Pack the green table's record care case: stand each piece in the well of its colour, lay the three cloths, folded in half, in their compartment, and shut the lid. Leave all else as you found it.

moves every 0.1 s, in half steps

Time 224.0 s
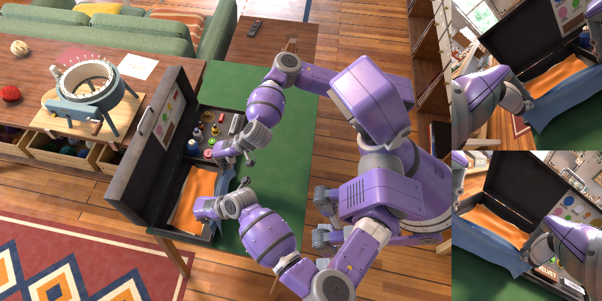C557 R488743389498600496403499525000t516534624i521546624m503543624r488547621e542696455 L477743347501600504597500476000t517464624i521451625m505455624r487453622e548695279

R472514503 L472514503
R474514504 L474516504
R476516505 L476516505
R476518505 L476518505
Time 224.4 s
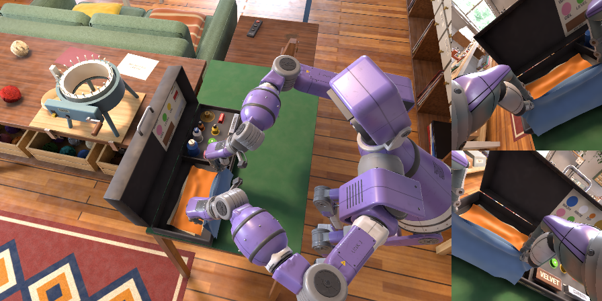C557 R482746390498600496403499525000t516534624i521546624m503543624r488547621e542699454 L471746347501600504597500476000t517464624i521451625m505455624r487453622e545695282

R476518505 L476518505
R478520506 L479520504
R480522506 L481520505
R481522505 L481522505
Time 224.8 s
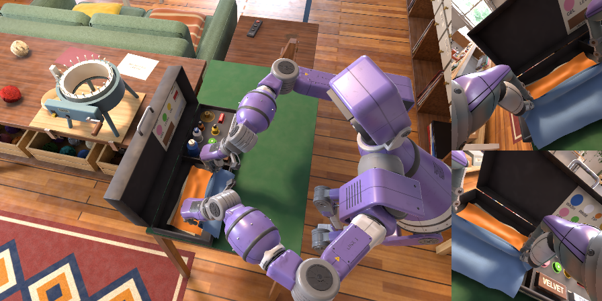C557 R477750391498600496403499525000t516534624i521546624m503543624r488547621e541701453 L467750348501600504597500476000t517464624i521451625m505455624r487453622e542696285

R479520504 L480522506
R480520506 L480520506
R480520506 L478522506
R480520506 L478520506
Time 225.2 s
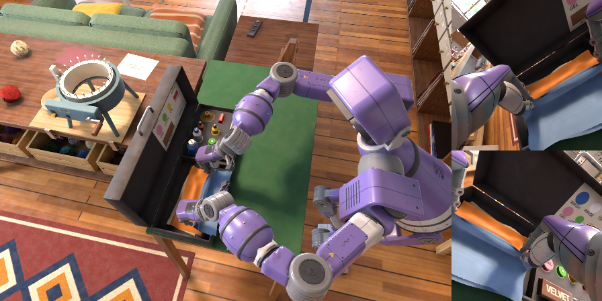C557 R473754392498600496403499525000t516534624i521546624m503543624r488547621e540704452 L462754350501600504597500476000t517464624i521451625m505455624r487453622e539697288

R478520506 L479520504
R479520504 L478520506
R479520504 L478520506
R476518505 L478518506
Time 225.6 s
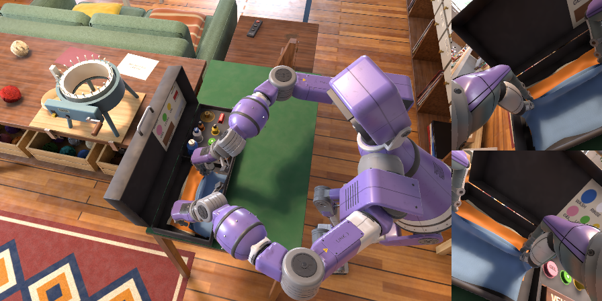C557 R469759393498600496403499525000t516534624i521546624m503543624r488547621e540706450 L458759351501600504597500476000t517464624i521451625m505455624r487453622e536699292

R475518507 L478518506
R475516507 L475516507
R475516507 L475516507
R473514506 L473514506
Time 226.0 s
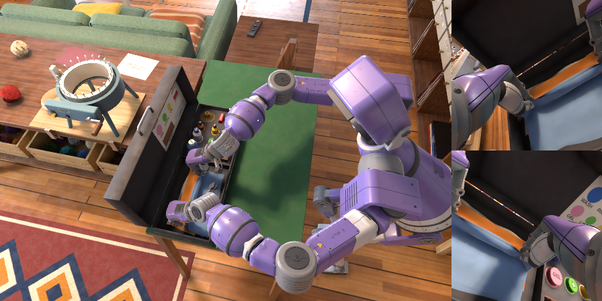C557 R463762395498600496403499525000t516534624i521546624m503543624r488547621e539709447 L453762352501600504597500476000t517464624i521451625m505455624r487453622e533700296

R475512507 L473512506e487516519
R476508505 L475508507
R478508506 L477508507
R481504505 L481504505
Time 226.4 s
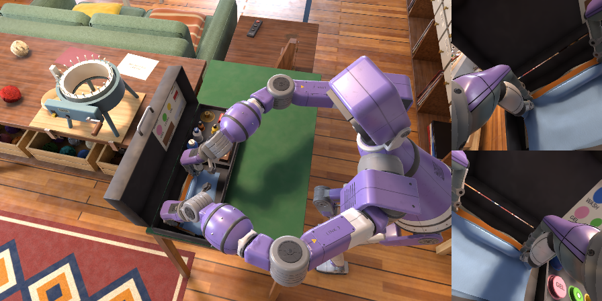C557 R458764396498600496403499525000t516534624i521546624m503543624r488547621e538711444 L447764353501600504597500476000t517464624i521451625m505455624r487453622e530703300

R483504504 L483504504
R488502503 L488502503
R492502503 L492502503
L495500502
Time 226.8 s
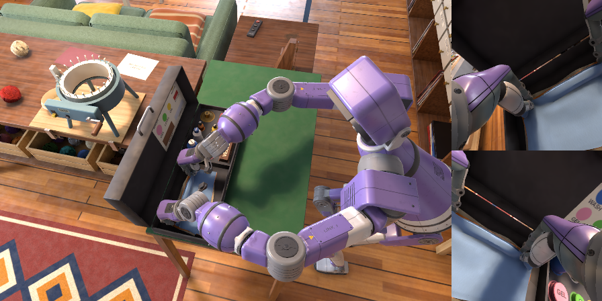C557 R455765397498600496403499525000t516534624i521546624m503543624r488547621e538711442 L445765354501600504597501476000t517464624i521451625m505455624r487453622e528704303

R498500499
hold
L501500498
hold
Rt504532485i497481490m502494496 Lt503465483i497521489r500499500
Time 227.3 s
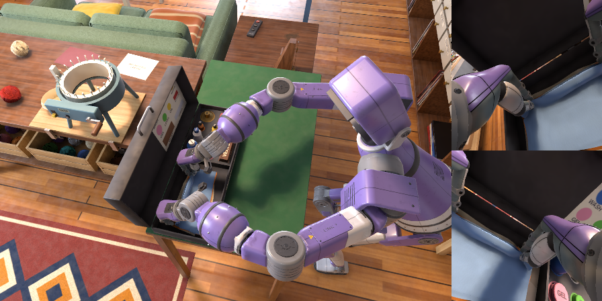C557 R455765397498600496403499525000t516534624i521546624m503543624r488547621e538711442 L444765354500600504597501476000t517464624i521451625m505455624r487453622e528704303

Rt502523491i499491496m501502499r499506501 Lt501476490i499510495m500500498r500494500
Rt500504498i500509501m500515502r499512502 Lt499497498i500493499m499485501r499482502
Rt499492501i500516501m500523502r499519501 Lt498510501i499483500m499480502r500483500
Rt500488501i499520501m501518501r501513500 Lt498514501i499482501m500483501
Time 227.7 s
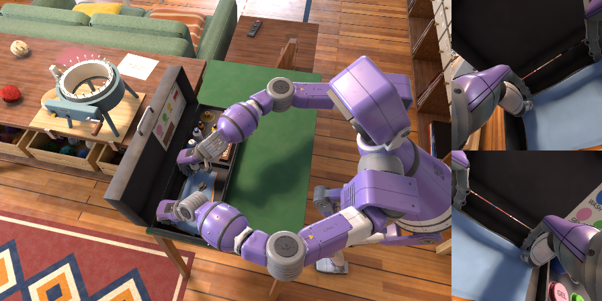C557 R455765397498600496403499525010t515533623i521556625m503560625r487561623e538711442 L444765354500600504597501476011t516466623i521441625m504440626r487437623e528704303

Rt500487502i499518500m501514500r501508499 Li499485500m500487500r501492498
Rt500495501i500509500m501506500r501505499 Lt500506501i500494500m500494500
Rt500499500m500503500 Lt500501500i500499499m500497500
Ri500499500 Li500501500
